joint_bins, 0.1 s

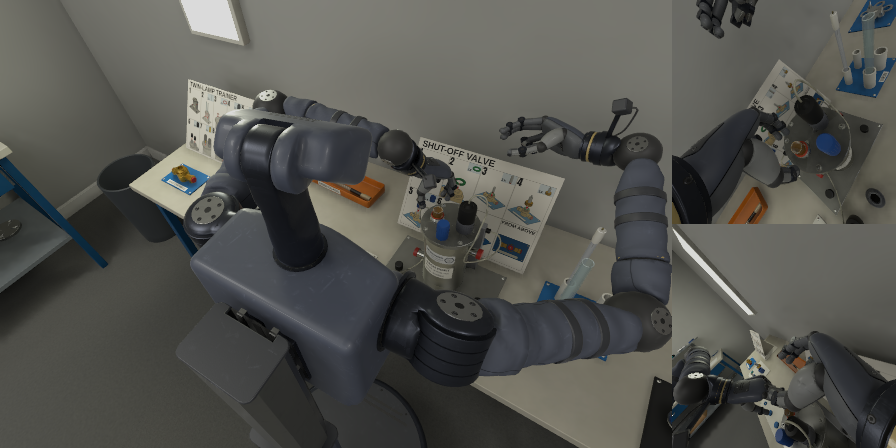R joints 62 47 -40 79 131 -71 20, 562 -169 476, -47 84 -28, 87 49 -1, 50, tips 15 14 124, 24 79 126, 6 80 125, -10 40 66, -21 39 60. L joints 97 22 -95 113 62 -68 66, 477 -44 323, 0 1 -100, -84 54 1, 50, tips 15 -14 124, 24 -79 126, 6 -79 125, -10 -41 66, -21 -39 60. Torso joints 765. Base. Camera -184 -274 1034, 51 43 -75, 53 -84 -12

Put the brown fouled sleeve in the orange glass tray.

128 128 128 128 128 128 128 132 128 128 128 128 128 128 128 128 128 128 128 128 128 128 128 123 126 125 126 121 130 129 134 128 128 128 128 128 128 128 128 128 128 128 128 128 128 128 128 128 128 128
